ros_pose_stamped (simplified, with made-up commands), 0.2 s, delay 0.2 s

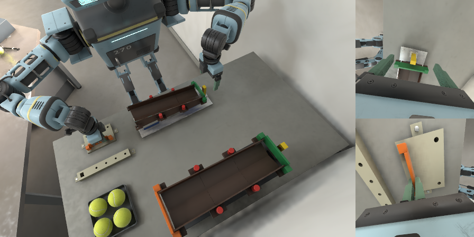R 458 -312 35, 0 1 -100, -100 1 0, 5. L 470 239 140, -1 0 -100, 100 0 -1, 104. Base. Camera 906 -89 794, -44 15 -89, 45 89 -7
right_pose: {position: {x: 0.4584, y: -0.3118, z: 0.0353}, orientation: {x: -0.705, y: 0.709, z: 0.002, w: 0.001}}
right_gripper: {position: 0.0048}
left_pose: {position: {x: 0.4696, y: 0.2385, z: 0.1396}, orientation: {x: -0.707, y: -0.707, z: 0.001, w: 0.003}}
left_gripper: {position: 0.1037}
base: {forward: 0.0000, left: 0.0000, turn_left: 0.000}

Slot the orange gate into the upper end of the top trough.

right_pose: {position: {x: 0.4576, y: -0.3095, z: 0.0920}, orientation: {x: -0.759, y: 0.652, z: 0.002, w: 0.002}}
right_gripper: {position: 0.0004}
left_pose: {position: {x: 0.4695, y: 0.2386, z: 0.1397}, orientation: {x: -0.707, y: -0.707, z: 0.001, w: 0.003}}
base: {forward: -0.0001, left: 0.0002, turn_left: 0.000}
